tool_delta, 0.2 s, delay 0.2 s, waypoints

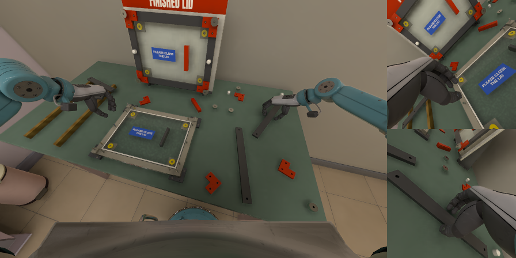R 380 481 418, 0 100 0, -74 0 67, 39, tips 15 20 124, 24 74 125, 6 73 125. L -323 360 334, 0 100 0, -30 0 -95, 19, tips 15 -30 124, 24 -63 125, 7 -63 125. Base. Head 0 55. Camera 499, 0 82 57, 100 0 0

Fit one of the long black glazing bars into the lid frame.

R500500504500500501495t500503500i500497500m500497500 L501499500500499501501t500500500i500500500m500500500 B500500500 E501500
